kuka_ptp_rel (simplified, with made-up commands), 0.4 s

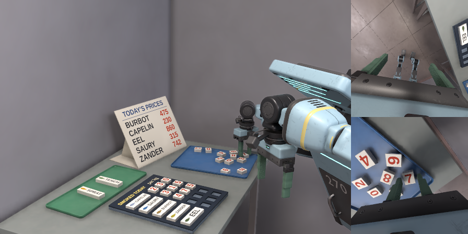R joints -44 42 84 109 80 -100 -131, 103 -670 26, 1 0 -100, -98 -20 -1, 40. L joints 146 23 -89 101 -63 97 -100, 428 62 249, 0 0 -100, 0 -100 0, 110. Torso joints 389. Base. Camera 1025 956 741, -32 -90 -28, -94 33 0

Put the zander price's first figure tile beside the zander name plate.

R: PTP_REL {A1 0.04, A2 -0.01, A3 -0.21, A4 -0.04, A5 -0.10, A6 0.13, A7 -0.01}
R: GRIP(21.0)
